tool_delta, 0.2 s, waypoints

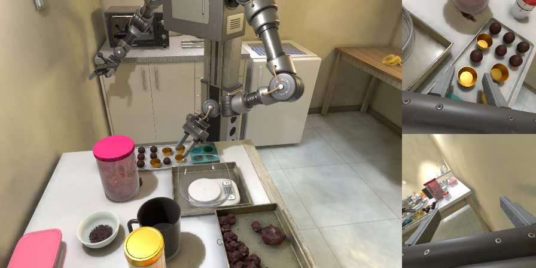R -577 556 1459, -12 7 -99, -96 23 14, 110. L -72 652 885, -57 73 -37, -54 0 84, 52. Base. Camera 711, 1 54 84, 100 -1 0

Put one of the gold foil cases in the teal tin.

L495500511500500500500 B500500500
